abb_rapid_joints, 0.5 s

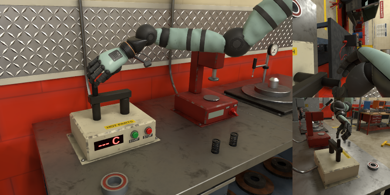R joints 49 35 66 -44 -43 -48, 566 -430 1137, 36 -58 -73, 85 52 0, 31, tips 15 24 124, 22 70 126, 5 71 125, -13 70 122, -33 70 109. Torso joints 523. Camera 826 332 1367, -48 -80 -35, -86 51 1
MoveAbsJ [49.0,34.6,65.7,-43.9,-43.3,-48.4], vmax, fine, tool0;
g_MoveTo 30.7;
Set_thumb [15.0,24.4,124.1];
Set_index [22.5,69.5,125.5];
Set_middle [5.0,70.8,125.2];
Set_ring [-12.8,69.7,121.8];
Set_little [-32.9,70.1,109.3];
Set_torso [523.3];

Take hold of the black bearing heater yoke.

MoveAbsJ [48.8,37.0,56.7,-39.8,-38.4,-54.4], vmax, fine, tool0;
g_MoveTo 2.3;
Set_thumb [15.0,34.3,124.2];
Set_index [21.8,61.2,125.2];
Set_middle [5.0,60.3,125.2];
Set_ring [-12.5,61.2,121.8];
Set_little [-31.5,63.1,109.4];
